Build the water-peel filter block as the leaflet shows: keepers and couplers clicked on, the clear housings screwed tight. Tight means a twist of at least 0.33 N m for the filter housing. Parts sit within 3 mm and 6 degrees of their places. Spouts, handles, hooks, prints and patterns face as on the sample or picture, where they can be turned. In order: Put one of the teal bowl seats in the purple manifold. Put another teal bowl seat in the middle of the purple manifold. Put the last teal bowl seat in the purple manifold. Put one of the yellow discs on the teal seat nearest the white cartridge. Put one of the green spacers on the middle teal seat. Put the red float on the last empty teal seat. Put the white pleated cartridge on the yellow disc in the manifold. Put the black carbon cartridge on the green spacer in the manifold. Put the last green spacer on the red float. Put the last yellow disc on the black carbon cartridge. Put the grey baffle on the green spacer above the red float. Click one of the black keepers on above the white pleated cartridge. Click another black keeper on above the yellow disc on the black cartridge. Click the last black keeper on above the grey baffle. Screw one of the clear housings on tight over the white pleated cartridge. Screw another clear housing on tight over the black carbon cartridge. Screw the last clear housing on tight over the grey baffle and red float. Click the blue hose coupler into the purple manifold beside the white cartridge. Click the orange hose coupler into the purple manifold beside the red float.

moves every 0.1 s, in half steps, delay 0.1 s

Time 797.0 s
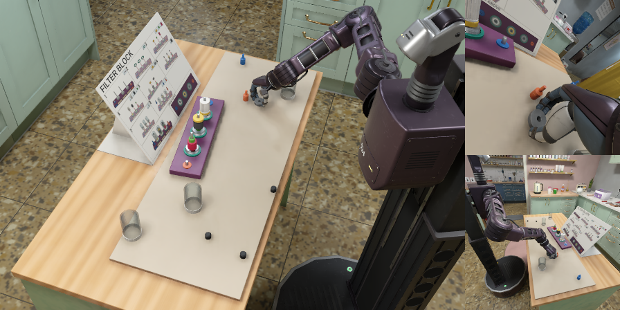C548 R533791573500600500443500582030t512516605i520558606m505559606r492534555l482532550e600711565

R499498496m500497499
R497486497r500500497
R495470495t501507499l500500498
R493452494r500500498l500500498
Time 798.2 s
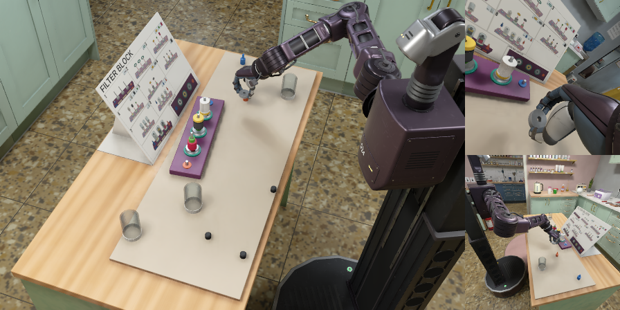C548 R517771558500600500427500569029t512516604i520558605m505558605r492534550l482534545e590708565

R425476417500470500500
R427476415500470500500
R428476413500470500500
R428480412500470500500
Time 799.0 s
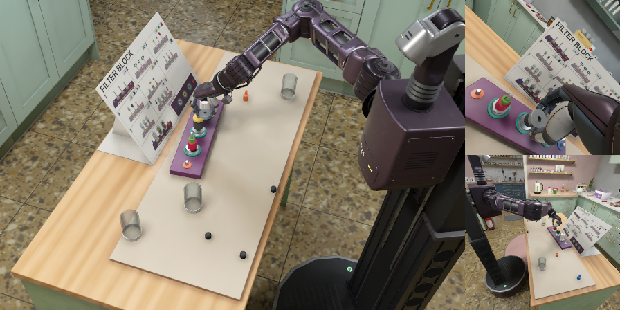C548 R487762522500600501405500531029t512516604i520558605m505558605r492535550l482534545e555703556

R467512449498484500500
R479512468498490500500
R488512483
R494506492
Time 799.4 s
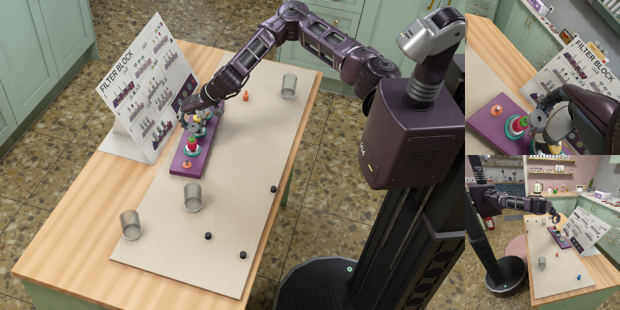C548 R480764511501600500402501519029t512516604i520558605m505558605r492535550l482534545e545701549

hold
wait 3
R496502499
R496502501
hold
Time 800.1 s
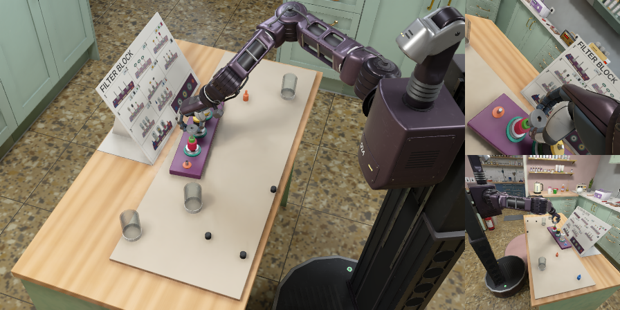C548 R479764510501600500402501518029t512516604i520558605m505558605r492535550l482534545e545701549

hold
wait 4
R497510495502498500500
R497516495t499507499i500496499
R497518495
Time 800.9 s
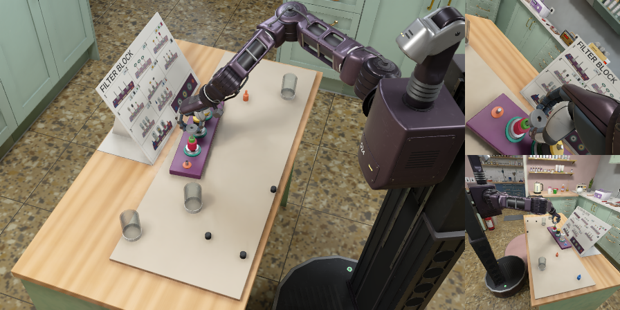C548 R479764510500600500402500518029t512516604i520558605m505558605r492535550l482534545e545702549

R497520497
R497524497
R497528497500500500500
R497524497
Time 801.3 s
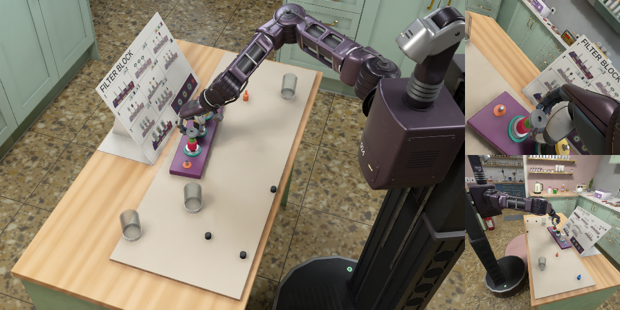C548 R479768510500600501402500517029t511516604i520558605m505558605r492535550l482534545e544703548

R497516497
hold
R498506500t502507500i500497500
hold
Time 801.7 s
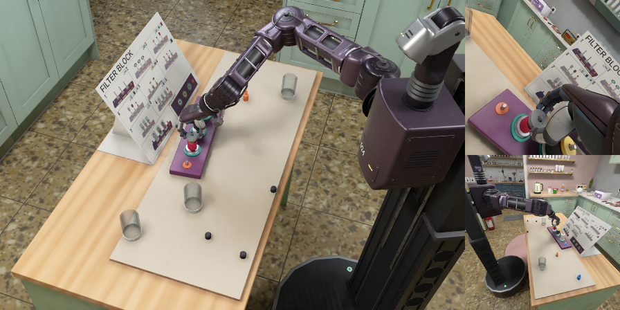C548 R479771510500600501402500517029t511516604i520558605m505558605r492535550l482534545e543704548

hold
R497502497t501505499
R497498495t500502500i500499500m500499500
R496486491t499499500i500501500m500501500
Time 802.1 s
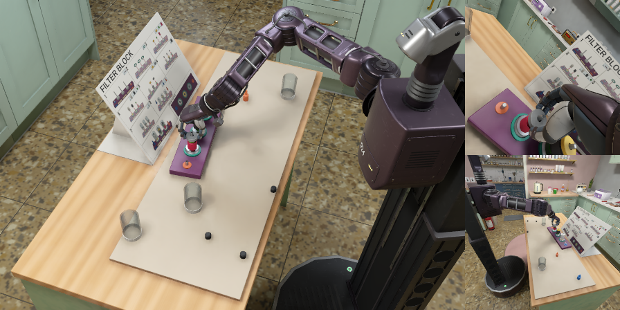C548 R479771510500600501402500517029t512517605i521558606m505559605r492535550l482534545e544704548

R497474485500498500500t499497500i500503500m500503500
R499474467500496500500t500495500i500505500m500505500
R500482449500494500500i499508500m500507500r500500502l500499502
R501492426500490500500t501498500r500498503e497490495
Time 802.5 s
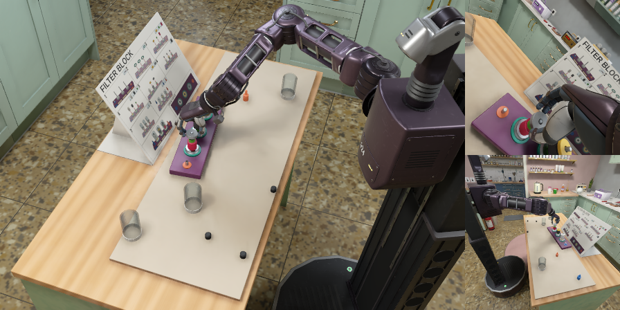C548 R479767507500600500401500516035t511514605i521561606m505562606r492535550l482534545e543703547

R503500408500488500500m500503500l500499503e483490484
R505504397500486498500r500499503l501499502
R509506391500486498500m500499500l501499502
R513506390500486500500
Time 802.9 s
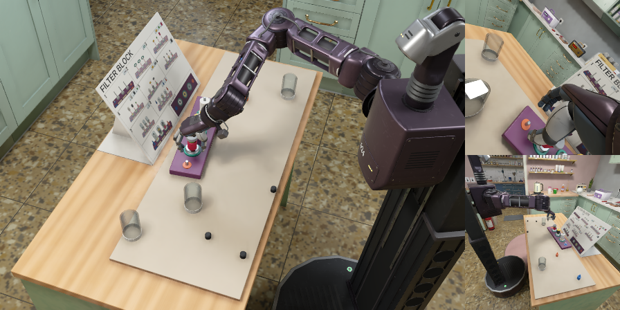C548 R481765489500600500400500507043t512512605i520567606m505567606r492533553l482533548e534701539

R517506391500486500500r500500501l500500501
R519506390500484500500r500501501
R518508393500484500500l500500501e477496458
R519514402500486500500r500501501e479484456
